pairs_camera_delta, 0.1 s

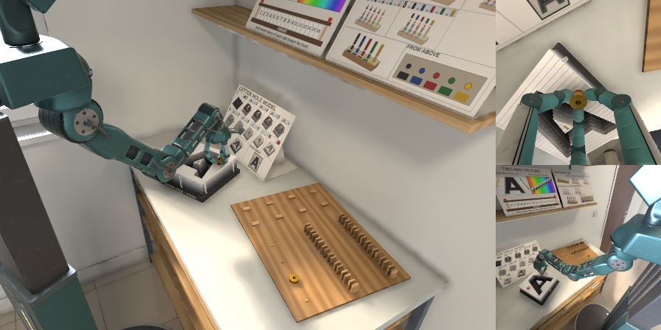R -114 -23 1422, 0 83 56, -34 52 -78, 25, tips 0 -21 152, 17 10 153, -18 11 153. Base. Camera 1713, 1 -83 -55

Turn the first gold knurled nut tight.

position x=+0 y=+0 z=+1 grip=+2 thumb thumb_x=+0 thumb_y=-1 thumb_z=+0 index index_x=+0 index_y=+1 index_z=-1 middle middle_x=-1 middle_y=+1 middle_z=-1 | base forward=+0 left=+0 turn_left=+0.0
